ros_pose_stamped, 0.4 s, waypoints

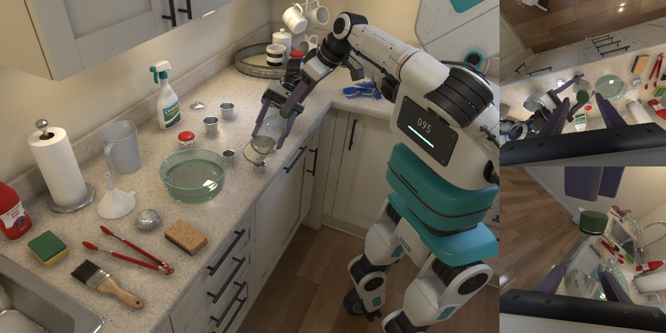R 471 -254 180, 58 58 -57, 81 -36 46, 74. L 413 -209 316, 31 -38 -87, 78 62 1, 64. Camera 783 640 807, -22 -76 -61, -96 28 -1
right_pose: {position: {x: 0.4709, y: -0.2542, z: 0.1798}, orientation: {x: -0.684, y: -0.565, z: -0.459, w: 0.045}}
right_gripper: {position: 0.0738}
left_pose: {position: {x: 0.4129, y: -0.2092, z: 0.3160}, orientation: {x: 0.421, y: 0.871, z: -0.107, w: 0.232}}
left_gripper: {position: 0.0639}

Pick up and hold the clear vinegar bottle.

right_pose: {position: {x: 0.4700, y: -0.2530, z: 0.1809}, orientation: {x: -0.683, y: -0.564, z: -0.462, w: 0.044}}
right_gripper: {position: 0.0637}
left_pose: {position: {x: 0.4140, y: -0.2106, z: 0.3139}, orientation: {x: 0.427, y: 0.867, z: -0.108, w: 0.234}}
